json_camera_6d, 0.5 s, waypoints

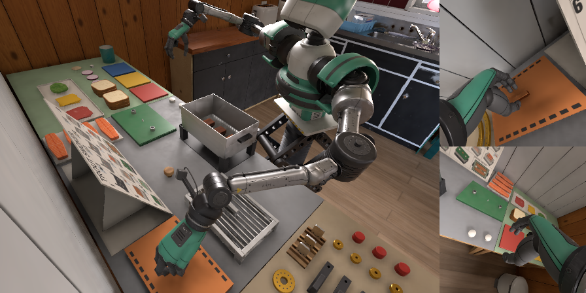R -199 -443 1117, -7 75 65, -83 32 -45, 54, tips 15 12 124, 24 81 126, 6 81 125, -10 40 66, -22 40 59. L -105 271 557, -6 75 66, 74 -41 54, 27, tips 15 -26 124, 24 -68 125, 6 -68 125, -10 -40 66, -21 -39 60. Base. Camera 638, 7 -76 -65
{"right": {"position": [-0.199, -0.443, 1.117], "rotation": [0.549, 0.575, -0.606, -0.833, 0.317, -0.453], "gripper": 0.054, "thumb": [0.015, 0.012, 0.124], "index": [0.024, 0.081, 0.126], "middle": [0.006, 0.081, 0.125], "ring": [-0.010, 0.040, 0.066], "little": [-0.022, 0.040, 0.059]}, "left": {"position": [-0.105, 0.271, 0.557], "rotation": [-0.673, -0.515, 0.531, 0.737, -0.410, 0.538], "gripper": 0.027, "thumb": [0.015, -0.026, 0.124], "index": [0.024, -0.068, 0.125], "middle": [0.006, -0.068, 0.125], "ring": [-0.010, -0.040, 0.066], "little": [-0.021, -0.039, 0.060]}, "base": [0.000, 0.000, 0.000]}

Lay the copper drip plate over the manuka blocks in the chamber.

{"right": {"position": [-0.199, -0.443, 1.117], "rotation": [0.549, 0.575, -0.606, -0.833, 0.318, -0.453], "gripper": 0.054, "thumb": [0.015, 0.013, 0.124], "index": [0.024, 0.081, 0.126], "middle": [0.006, 0.081, 0.125], "ring": [-0.010, 0.040, 0.066], "little": [-0.021, 0.040, 0.059]}, "left": {"position": [-0.105, 0.288, 0.574], "rotation": [-0.678, -0.511, 0.529, 0.733, -0.410, 0.543], "gripper": 0.027, "thumb": [0.015, -0.026, 0.124], "index": [0.024, -0.068, 0.125], "middle": [0.006, -0.068, 0.125], "ring": [-0.010, -0.040, 0.066], "little": [-0.021, -0.039, 0.060]}, "base": [0.000, 0.000, 0.000]}
